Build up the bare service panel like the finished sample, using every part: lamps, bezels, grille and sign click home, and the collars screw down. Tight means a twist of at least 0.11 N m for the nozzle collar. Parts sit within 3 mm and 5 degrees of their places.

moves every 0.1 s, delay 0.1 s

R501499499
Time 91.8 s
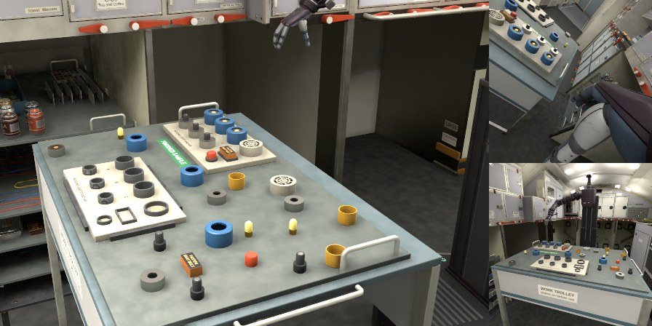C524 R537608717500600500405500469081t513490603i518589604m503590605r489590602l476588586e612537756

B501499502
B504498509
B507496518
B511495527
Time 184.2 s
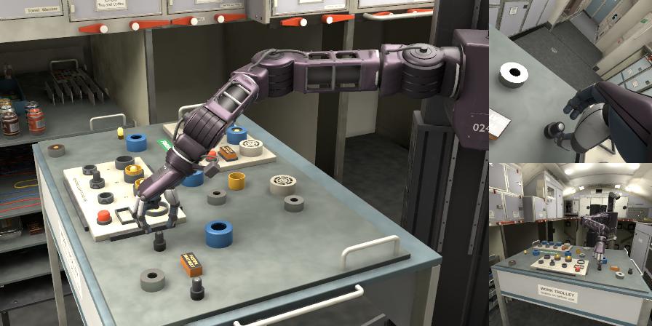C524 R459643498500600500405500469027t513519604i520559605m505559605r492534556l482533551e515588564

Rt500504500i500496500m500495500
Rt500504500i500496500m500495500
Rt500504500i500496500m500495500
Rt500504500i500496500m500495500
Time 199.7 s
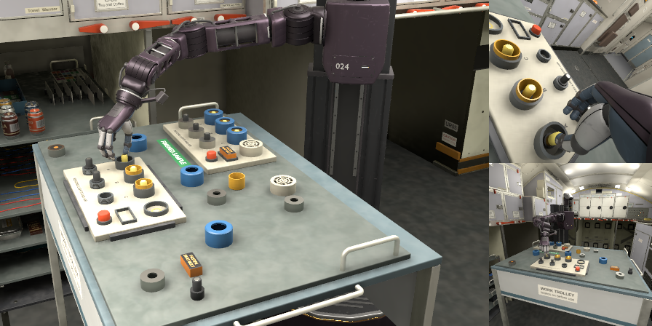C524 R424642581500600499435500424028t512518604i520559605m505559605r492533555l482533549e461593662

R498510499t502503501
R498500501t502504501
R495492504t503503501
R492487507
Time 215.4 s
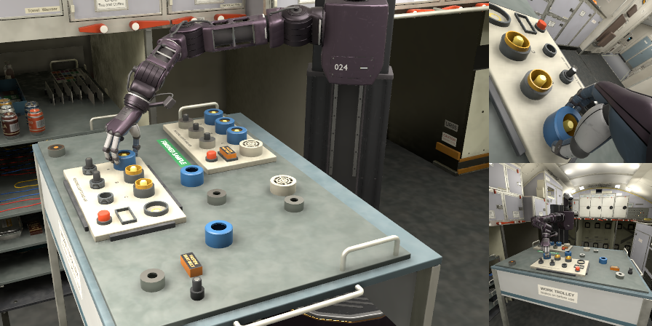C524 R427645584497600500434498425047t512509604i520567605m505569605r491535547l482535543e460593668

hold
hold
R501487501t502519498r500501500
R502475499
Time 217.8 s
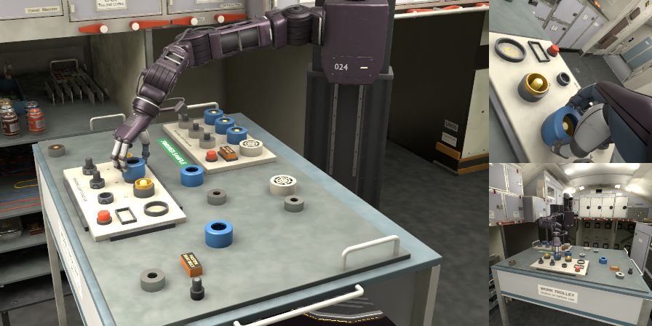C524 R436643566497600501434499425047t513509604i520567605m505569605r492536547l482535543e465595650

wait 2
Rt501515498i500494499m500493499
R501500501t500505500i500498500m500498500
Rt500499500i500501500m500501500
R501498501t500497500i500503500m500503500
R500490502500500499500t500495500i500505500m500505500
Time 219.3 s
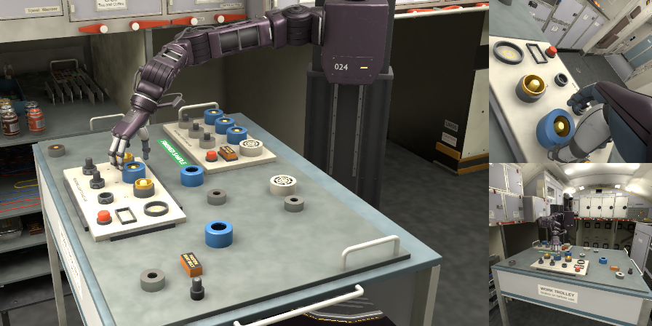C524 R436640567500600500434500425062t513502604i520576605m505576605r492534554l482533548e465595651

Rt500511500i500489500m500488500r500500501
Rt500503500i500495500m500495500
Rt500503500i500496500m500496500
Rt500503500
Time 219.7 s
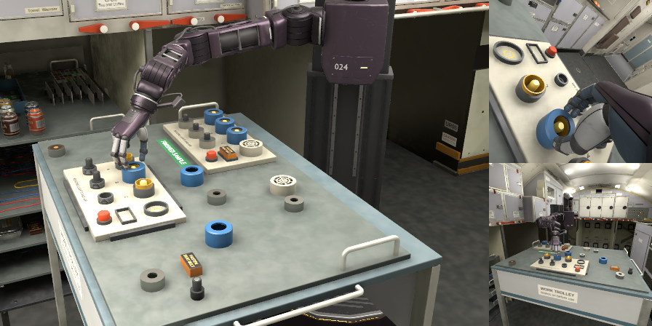C524 R436640567500600500434500425037t513513605i520563606m505563605r492534555l482532550e465595651

Rt500504500
Rt500508499i499495499m500496499r500500499l500501500
R501502500t500501500i500499500m500499500r500500501
R501508500i500501500m500501500r500500501
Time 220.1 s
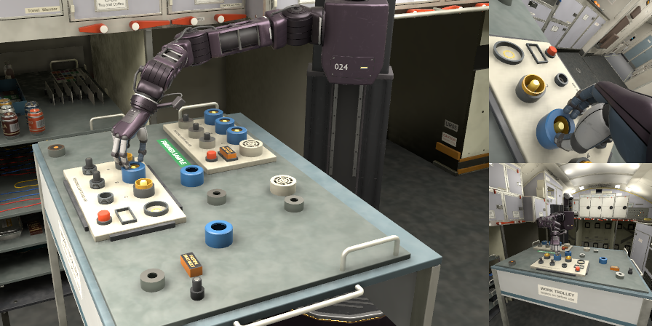C524 R436640567500600500434500425027t513519604i520559605m505559605r492534555l482533550e465595651

R501513499t500498500
R500517499
R499520499t500498501
R499521499i500502501
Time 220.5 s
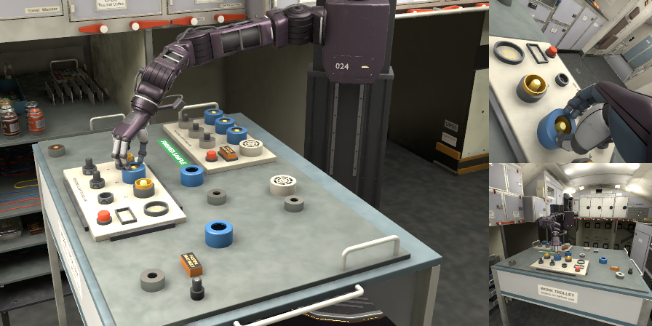C524 R436641567500600499434499425028t512519603i520560605m505560605r492534556l482533550e465595651

R500515499t500497501i500503501m500501501
R501506500m500501501
R501497500t500496501m500501501
R501490501t501495502
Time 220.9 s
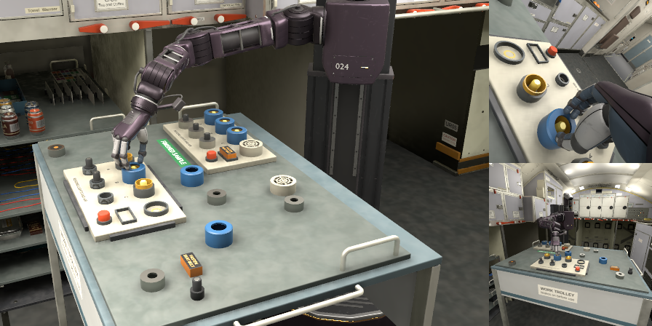C524 R436641567500600499434500425028t512519604i520560605m505561605r492534556l482533550e465595650

R502487501i501503500
R503490501t500501500i501500500
Ri500499500
hold
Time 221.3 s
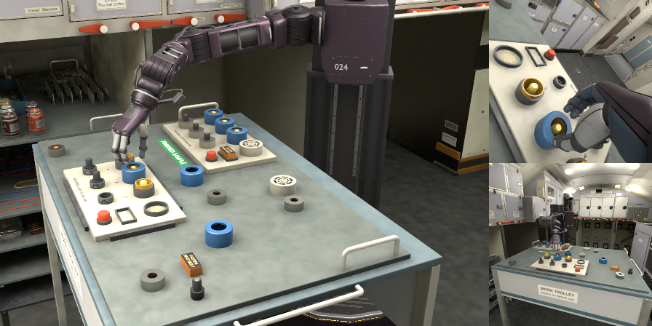C524 R436637567500600500434500425033t513516605i520562606m505562606r492534556l482533550e465594651

hold
R511497502500494500500t500495500i500505500m500505500
R522495504500488500500t500483500i500517500m500517500
R532497506500484500500t500482500i500517500m500517500
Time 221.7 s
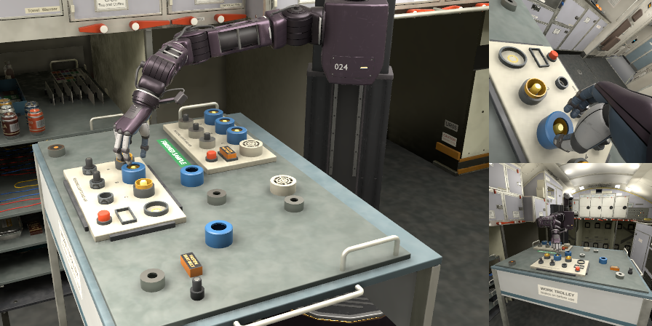C524 R438637567500600500438500422037t513515605i520565606m505565606r492534556l482533550e465594652

R538500506500483500500i500512499m500512499
R541504506500482499500
R541506507500482499500e496499512
R541508507500482499500e497499509
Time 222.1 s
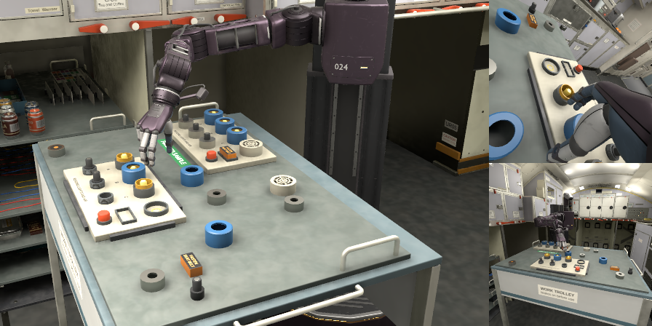C524 R453638569500600500458500409069t512499605i520580605m505580605r492534556l482533550e462594658

R539510506500483500500e498500507
R533512505500485500500
R524512504500487500500
R513508503r500500499
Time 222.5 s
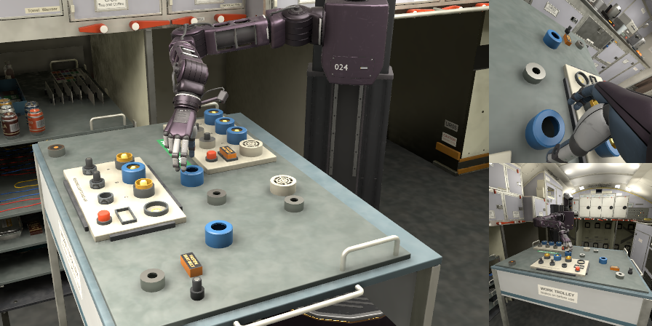C524 R467642571499600500479500402069t512498605i520580605m505580605r492534556l482533550e462594661

R506503501500497499500
hold
hold
R501510500t500503499i500494500m500495500
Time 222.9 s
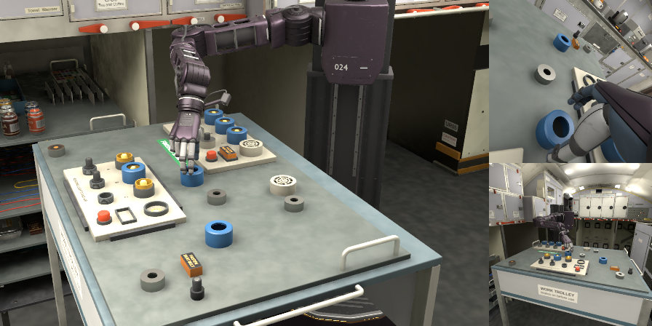C524 R469643572500600500484500401069t512498605i520580605m505580605r492534555l482533550e462595661

R501519501
R501517501t500504500i500494500m500495500
R501507501500499501500t500506500i500494500m500495500
Rt500506500i500494500m500495500
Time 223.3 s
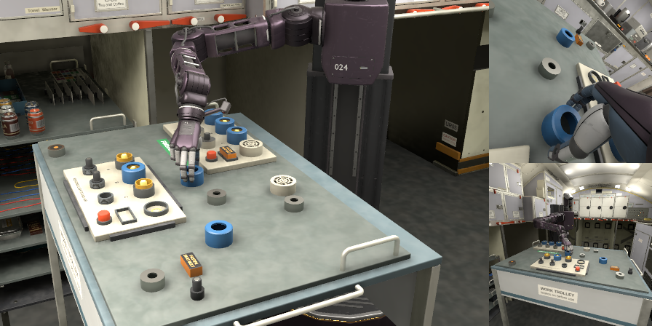C524 R469649572500600500484500401059t513502604i520574605m505575605r492534555l482533550e462596661

Rt500505500i500494500m500495500
R501499500t500505500i500495500m500495500
Rt500500501i499500500m500495500
Rt500501500i500499500m500499500
Rt501509500i500496500m500498500
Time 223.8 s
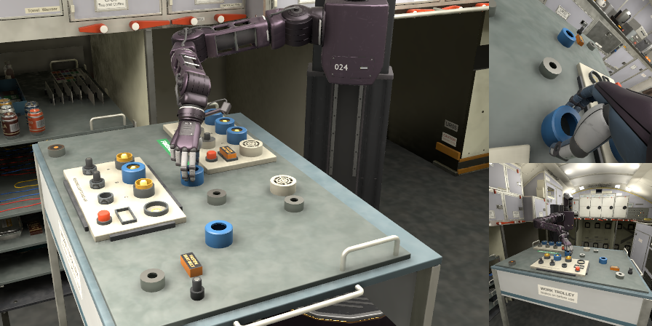C524 R469649572500600500485500401051t512505605i520569605m505568605r492534555l482533550e462596661

Rt501517499i500493500m500495499r500500497l500500498
R501497500500501500500t501521498i499491499m500492498
R499489498500503500500t501519498i499490499l501500498
R495480495500505500500i499489499m500491498r500500498l501500498
R486476487500511500500t501519497r500500498
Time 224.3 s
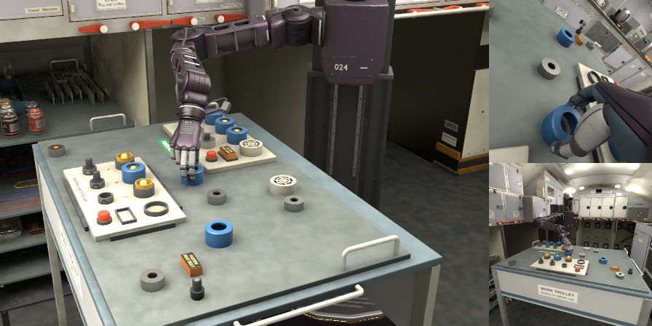C524 R469647571500600500483500401048t513508605i520568605m505569605r492534553l482533548e462596661

R478476478500516500500r500500498l500500498
R472479471500519500500
R468483469500520500500r500500498l500500498
R467487468500521501500
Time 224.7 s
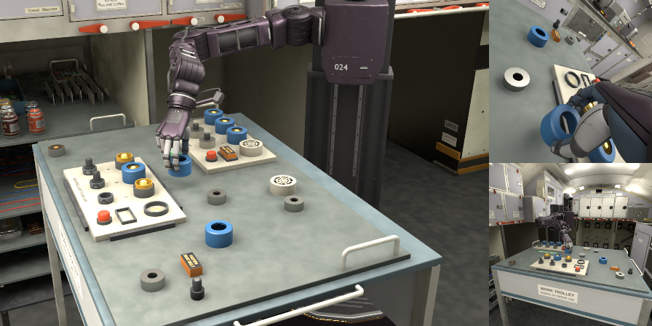C524 R461639564500600500465500407047t512508604i521568606m505568605r492534550l482533545e464595653

R468490469500521501500
R473496473500520501500r500501498l500501499
R478500479499517501500
R487502488499511501500
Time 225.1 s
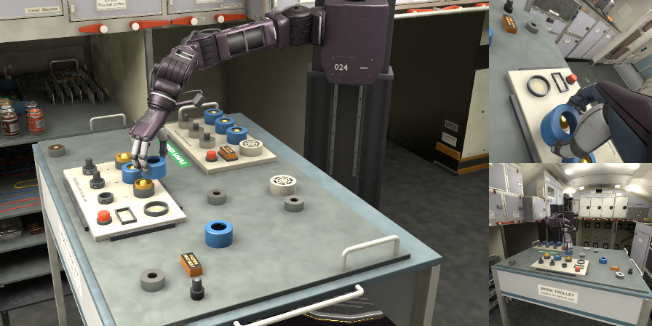C524 R448635552501600501440501420047t512508604i521568606m505568605r492534549l482534544e472594637

hold
R500499500500501501500
Rt502519498r499501499l500501499
R501499501
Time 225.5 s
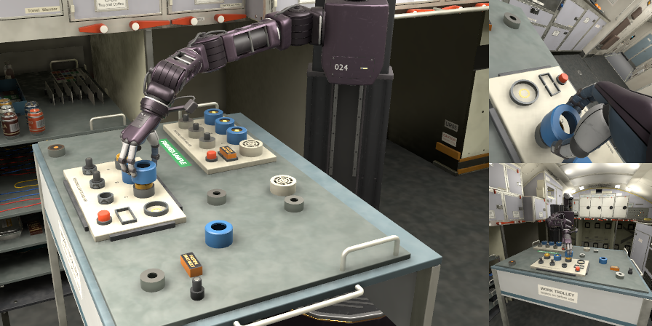C524 R444636548500600500433500426047t512508604i521568606m505568605r492535548l482534543e476594632

R500503502499500501500
R499508503497500500500
R499511503497500500500
R500508502498500500500
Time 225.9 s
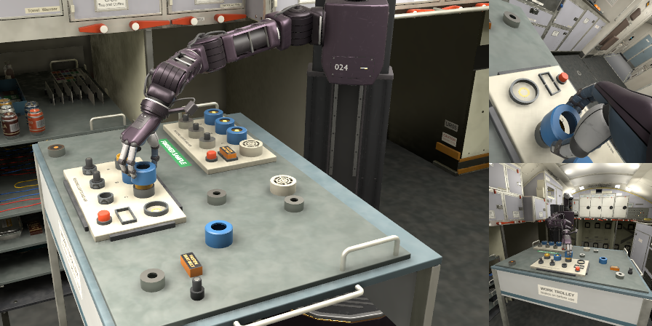C524 R444637549500600499433499426047t513508604i521568606m505568605r491535547l482535543e475595633

R501506501
R502504501
R501508501
R501514501e501503499
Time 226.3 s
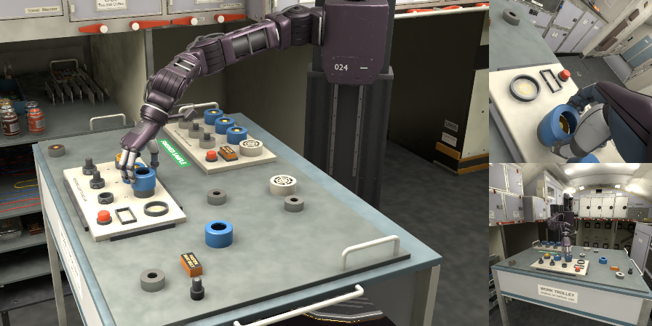C524 R444640549500600497433498426047t513508604i521568606m505568605r491535547l482535543e475596634

R501514501
R501507501
hold
hold
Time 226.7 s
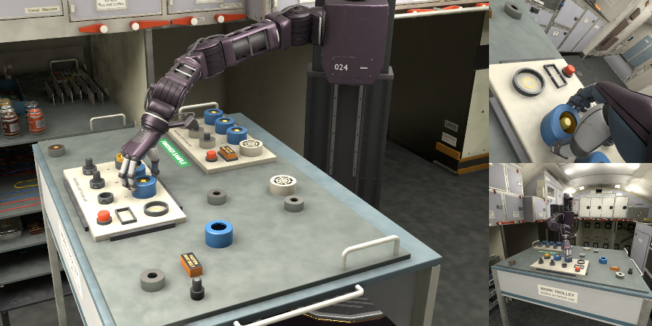C524 R444645549500600497433498426047t513508604i521568606m505568605r491535547l482535543e475597634

R501503500
R501507500
R501507500
hold
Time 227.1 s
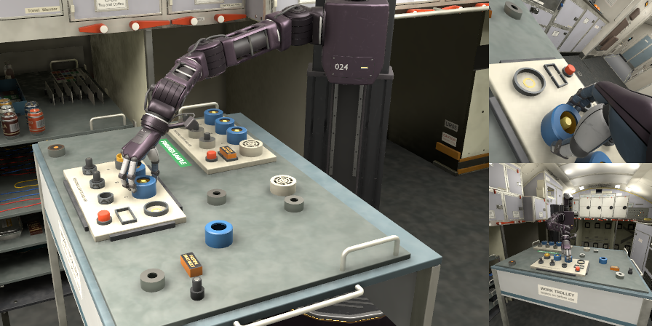C524 R444645549500600497433497426047t513508604i521568605m505568605r491535547l482535543e475598634

R501501500
R501496501
R501496501t503519498i498488498m500492499r500501500
hold
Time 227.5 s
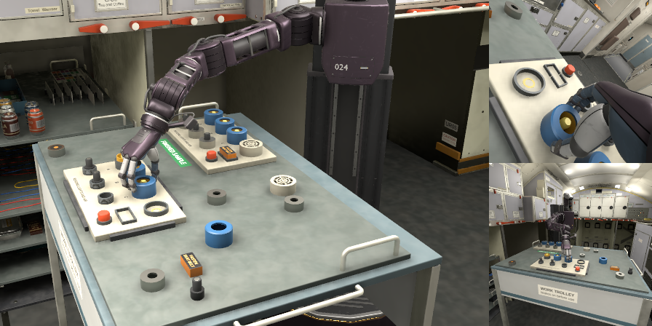C524 R444645549500600497433498426047t513508605i521568606m505568605r491535547l482535543e475598634

R502497501
hold
hold
Rt500519498i499489499
hold
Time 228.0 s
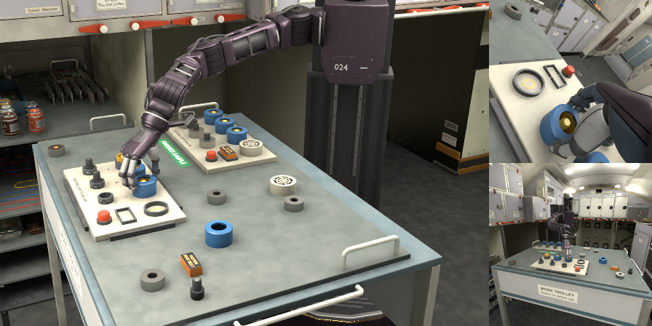C524 R444644549500600497433498426047t514508605i520568605m505567605r491536547l482535543e475597634

hold
R501498501
hold
hold
hold
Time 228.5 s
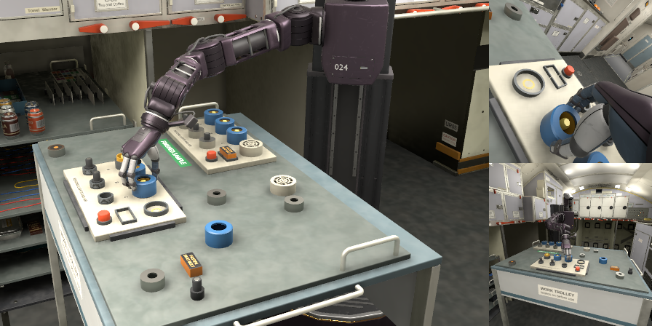C524 R444644549500600497433498426047t513508605i520568605m505568605r491536547l482535543e475597634

R502488501
R501476503
R496470512
R491472523
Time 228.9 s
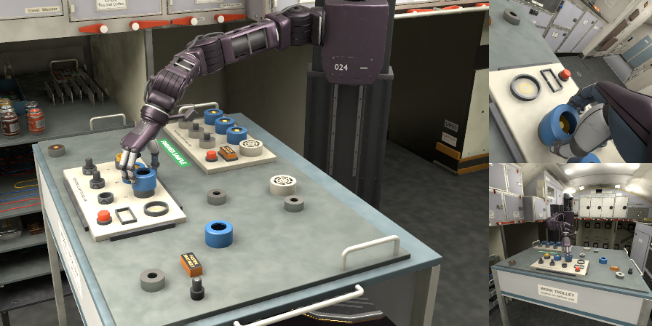C524 R444639550500600497433498426047t513508605i520568605m505568605r491536547l482535543e474596634

R485480535
R481489543
R479496548
R479500548
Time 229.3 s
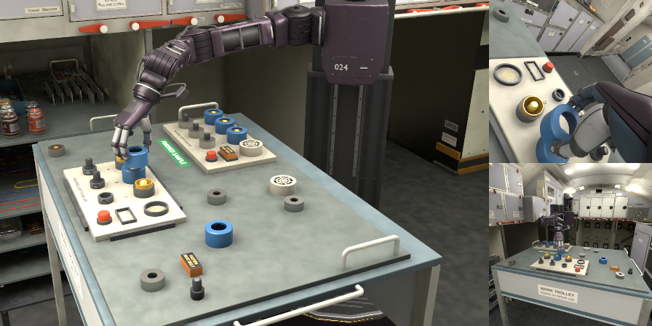C524 R437632564500600497433497426047t513508605i520568605m505568605r491536547l482535543e467593647

R481502544
R482503540
R486506533
R490508524
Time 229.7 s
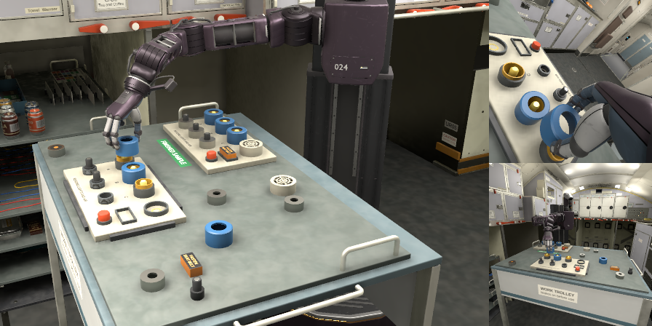C524 R429633581500600497433497426047t513508605i520568605m505568605r491536547l482535543e461591664

R495506513t500519498m501493499
hold
hold
hold
